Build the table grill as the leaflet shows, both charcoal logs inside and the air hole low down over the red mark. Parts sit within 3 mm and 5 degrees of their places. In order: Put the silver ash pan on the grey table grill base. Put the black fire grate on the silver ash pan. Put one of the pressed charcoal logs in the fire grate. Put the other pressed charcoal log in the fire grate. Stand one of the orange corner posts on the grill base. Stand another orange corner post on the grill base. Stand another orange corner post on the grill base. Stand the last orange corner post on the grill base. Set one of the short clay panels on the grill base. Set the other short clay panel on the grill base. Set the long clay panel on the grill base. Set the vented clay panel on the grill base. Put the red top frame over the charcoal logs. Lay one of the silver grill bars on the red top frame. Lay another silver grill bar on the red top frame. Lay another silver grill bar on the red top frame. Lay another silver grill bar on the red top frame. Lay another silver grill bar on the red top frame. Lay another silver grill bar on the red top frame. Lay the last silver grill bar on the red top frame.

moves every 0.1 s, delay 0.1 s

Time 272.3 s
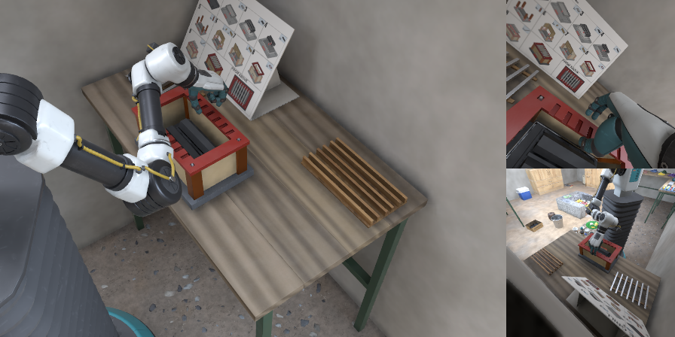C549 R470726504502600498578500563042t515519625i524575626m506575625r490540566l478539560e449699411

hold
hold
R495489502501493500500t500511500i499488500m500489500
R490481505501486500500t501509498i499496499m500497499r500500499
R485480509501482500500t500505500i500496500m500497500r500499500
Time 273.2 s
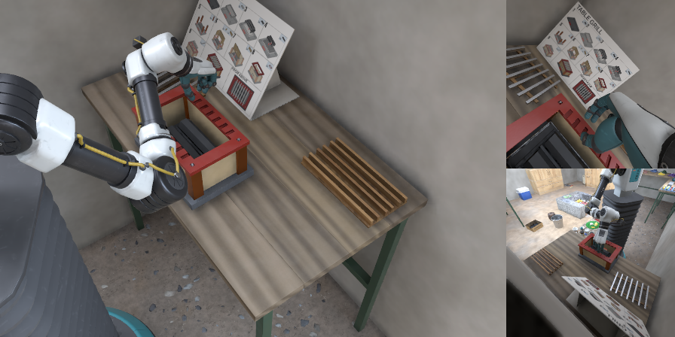C549 R462718509501600500556499583023t515528625i524566626m506567625r490540566l478539560e451697412

R476494514501481500500t501517495i499491497m500493497r500500497l501501498
R476495514502481500500t499500500i500500499m500498500r501500500l501500500
R477496514502481501500t500495501i500502500r500500501
R477496513501481501500i501505502
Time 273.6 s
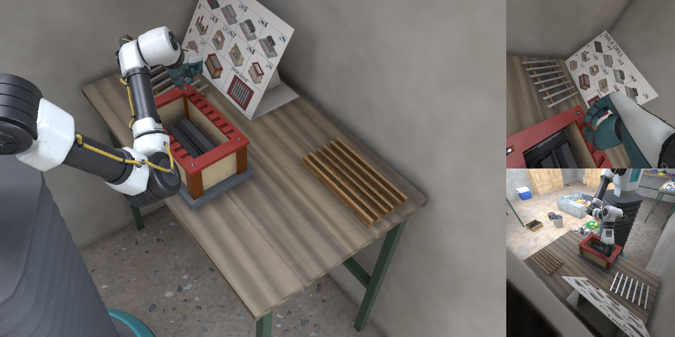C549 R453716515501600502530498595006t515539622i523559624m506561623r490540565l479539558e448698416

R477497513501481501500t500496501i500502501
R477497514501481501500
R477497513501481500500
R477497513502481500500
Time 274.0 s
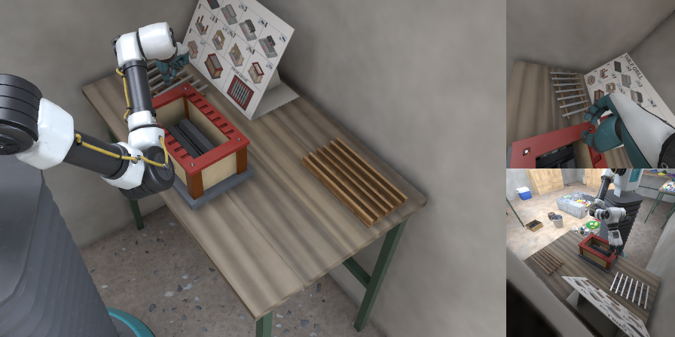C549 R443716521498600503503497600019t515530624i524564625m506563625r490540566l479539560e444698421

R477498513502481501500
R478498513501481501500
R478498513501481501500
R477499513501481501500
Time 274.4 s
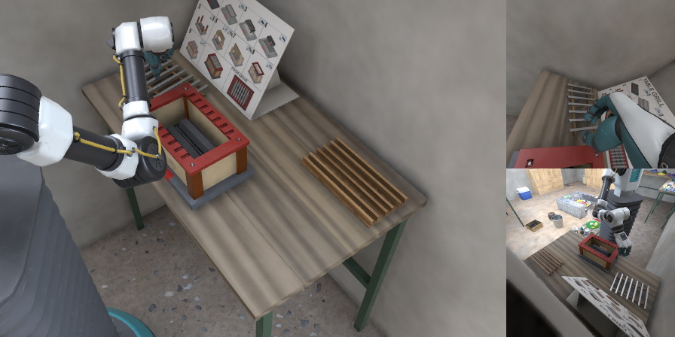C549 R434716527497600504474495597019t515530624i523564625m506563625r490540566l479539560e439697428

R477499513501481500500
R477498513502482500500
R477498513502482501500
R477498513501481501500
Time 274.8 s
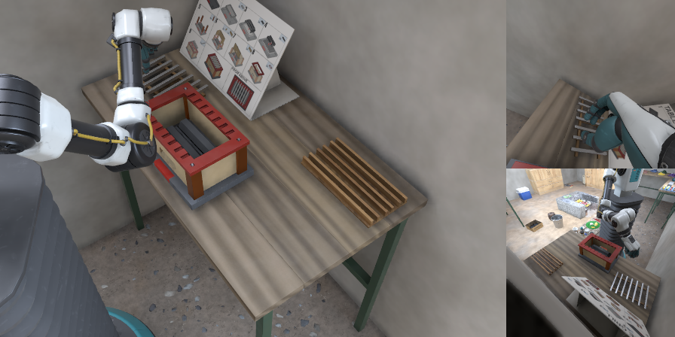C549 R424716533495600504449494586019t515530624i523564625m506563625r490540566l479539560e433695436

R477499513501481500500
R477499513501481500500
R476499513501481501500
R476498514502481501500
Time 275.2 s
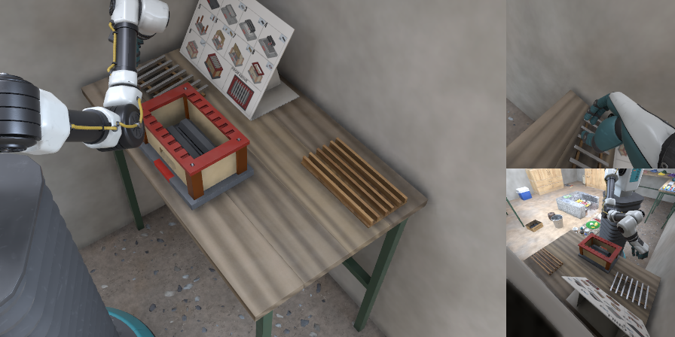C549 R414716539493600504427492568019t515530624i523564625m506563625r490540566l479539560e426689446

R476499514502481500500
R476499513501481500500
R477499513501481500500
R481499511501483500500
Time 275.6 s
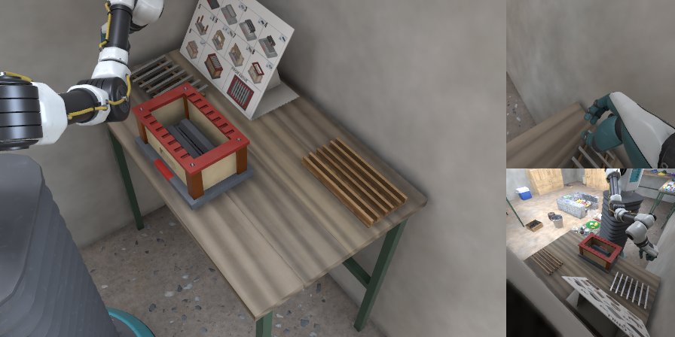C549 R404717545491600503411491545019t515530624i523564625m506563625r490540566l479539560e418679457

R485498507502485500500
R492498502501490500500
R496498499
R499498498
